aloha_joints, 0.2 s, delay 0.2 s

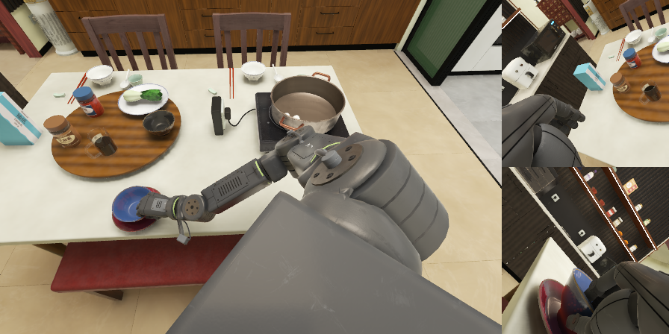R joints 33 43 -81 92 125 30 -77, 525 -114 43, 56 16 -81, 68 47 56, 0, tips 18 33 104, 19 47 105, 5 40 103, -10 40 100, -22 42 90. L joints 124 14 -111 88 -92 69 -105, 570 -11 445, 0 0 -100, -100 0 0, 81, tips 13 10 103, 18 -89 104, 3 -90 105, -11 -90 102, -24 -88 86. Torso joints 776. Camera 98 -60 687, 36 -47 -81, -80 -60 0
[2.171, 0.241, -1.931, 1.536, -1.605, 1.199, -1.831, 1.00, 0.013, 0.010, 0.103, 0.018, -0.089, 0.104, 0.003, -0.090, 0.105, -0.011, -0.090, 0.102, -0.024, -0.088, 0.086, 0.582, 0.743, -1.406, 1.600, 2.180, 0.520, -1.339, 0.00, 0.018, 0.033, 0.104, 0.019, 0.047, 0.105, 0.005, 0.040, 0.103, -0.010, 0.040, 0.100, -0.022, 0.042, 0.090, 0.776]

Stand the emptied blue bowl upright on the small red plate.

[2.171, 0.241, -1.931, 1.537, -1.605, 1.199, -1.831, 1.00, 0.013, 0.010, 0.103, 0.018, -0.089, 0.104, 0.003, -0.090, 0.105, -0.011, -0.090, 0.102, -0.024, -0.088, 0.086, 0.591, 0.771, -1.415, 1.654, 2.225, 0.540, -1.379, 0.16, 0.015, 0.024, 0.104, 0.017, 0.058, 0.105, 0.005, 0.054, 0.105, -0.011, 0.052, 0.101, -0.023, 0.055, 0.092, 0.776]
